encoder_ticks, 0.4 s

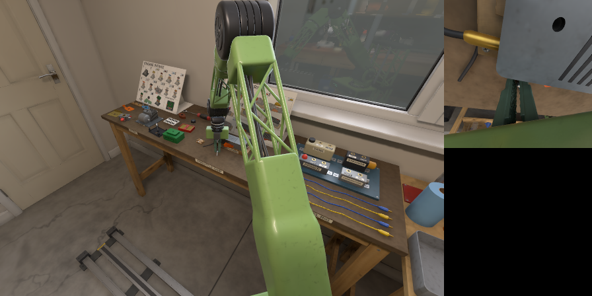R joints -2 42 103 4 46 13, 815 34 -3, -18 5 -98, -25 -97 0, 8. Torso joints 578. Head -12 38. Camera 24 177 652, 77 -16 -61, -21 -98 0
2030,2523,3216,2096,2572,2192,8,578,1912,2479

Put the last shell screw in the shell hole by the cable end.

2029,2514,3217,2093,2575,2195,5,578,1910,2479
